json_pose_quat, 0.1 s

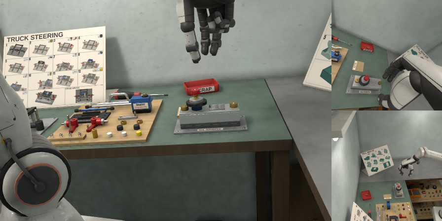R 471 -225 230, 2 -1 -100, 97 -24 2, 50, tips 21 31 176, 34 102 178, 9 103 178, -14 57 93, -30 55 85. Base. Camera -377 -433 400, 88 33 -34, 32 -94 -11
{"arm": {"position": [0.471, -0.225, 0.230], "rotation": [0.012, 0.788, 0.616, 0.005], "gripper": 0.050, "thumb": [0.021, 0.031, 0.176], "index": [0.034, 0.102, 0.178], "middle": [0.009, 0.103, 0.178], "ring": [-0.014, 0.057, 0.093], "little": [-0.030, 0.055, 0.085]}, "base": [0.000, 0.000, 0.000]}

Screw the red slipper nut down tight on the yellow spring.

{"done": true}
